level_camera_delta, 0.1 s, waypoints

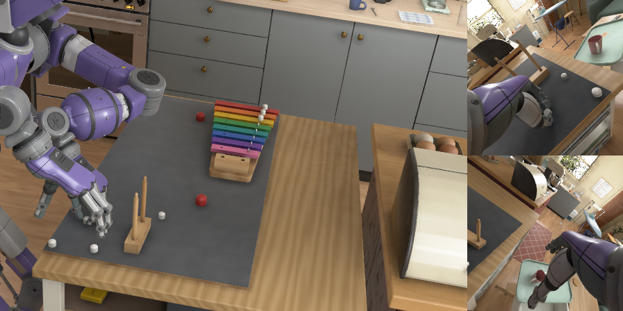R -202 670 950, 0 100 0, 99 0 -14, 96, tips 15 -12 123, 21 106 124, 4 106 125, -13 107 122. L -232 861 1234, 0 100 -1, -94 0 34, 14, tips 15 -32 124, 24 -60 126, 6 -61 126, -10 -40 65. Base. Camera 1767, 6 48 88, 99 -12 0

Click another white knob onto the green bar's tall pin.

R500500500 L500500500501500499486t500496500i500506500m500506500r500500500 B500500500
